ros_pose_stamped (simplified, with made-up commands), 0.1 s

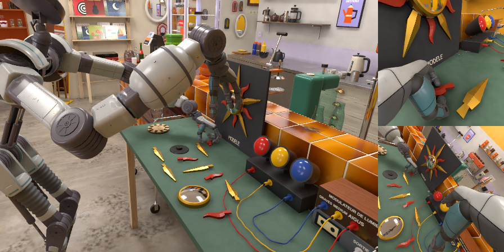R 811 -414 406, 8 -14 -99, 69 73 -5, 119, tips 21 -14 152, 30 130 154, 6 130 155. L 887 143 1, -4 -45 -89, -98 20 -6, 18, tips 25 -31 133, 26 -85 135, 8 -55 93. Base. Camera 572 -1304 707, 12 92 -38, 99 -12 2
right_pose: {position: {x: 0.8111, y: -0.4145, z: 0.4060}, orientation: {x: 0.367, y: 0.927, z: -0.051, w: 0.061}}
right_gripper: {position: 0.1190}
right_thumb: {thumb_x: 0.0213, thumb_y: -0.0136, thumb_z: 0.1519}
right_index: {index_x: 0.0299, index_y: 0.1296, index_z: 0.1536}
right_middle: {middle_x: 0.0058, middle_y: 0.1303, middle_z: 0.1545}
left_pose: {position: {x: 0.8874, y: 0.1429, z: 0.0007}, orientation: {x: 0.608, y: -0.759, z: 0.167, w: 0.161}}
left_gripper: {position: 0.0185}
left_thumb: {thumb_x: 0.0246, thumb_y: -0.0310, thumb_z: 0.1327}
left_index: {index_x: 0.0255, index_y: -0.0851, index_z: 0.1351}
left_middle: {middle_x: 0.0081, middle_y: -0.0546, middle_z: 0.0929}
base: {forward: 0.0000, left: 0.0000, turn_left: 0.000}

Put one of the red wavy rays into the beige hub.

right_pose: {position: {x: 0.8116, y: -0.4140, z: 0.4057}, orientation: {x: 0.367, y: 0.927, z: -0.051, w: 0.060}}
right_thumb: {thumb_x: 0.0212, thumb_y: -0.0135, thumb_z: 0.1519}
right_index: {index_x: 0.0300, index_y: 0.1295, index_z: 0.1536}
left_pose: {position: {x: 0.8873, y: 0.1430, z: -0.0019}, orientation: {x: 0.608, y: -0.759, z: 0.168, w: 0.161}}
left_gripper: {position: 0.0142}
left_thumb: {thumb_x: 0.0237, thumb_y: -0.0345, thumb_z: 0.1332}
left_index: {index_x: 0.0255, index_y: -0.0812, index_z: 0.1351}
left_middle: {middle_x: 0.0081, middle_y: -0.0546, middle_z: 0.0923}
base: {forward: 0.0001, left: 0.0000, turn_left: 0.000}
